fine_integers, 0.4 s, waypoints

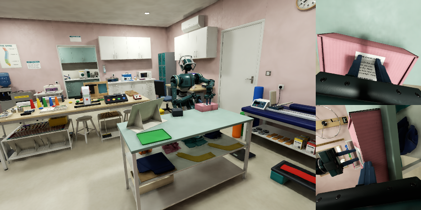R 405 -9 72, 94 -8 -34, -34 3 -94, 0. L 556 -20 88, 0 0 -100, -9 -100 0, 35. Base. Camera 2034 -1395 609, -88 39 -26, 42 91 -5
40516,-899,7185,-14053,15357,-10768,0,55602,-1963,8761,31373,-1475,29,3456,0,0,0

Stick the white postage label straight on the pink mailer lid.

40788,-926,6162,-14076,15380,-10754,28,52898,-1734,8057,31368,-1471,-80,3455,-9,2,1
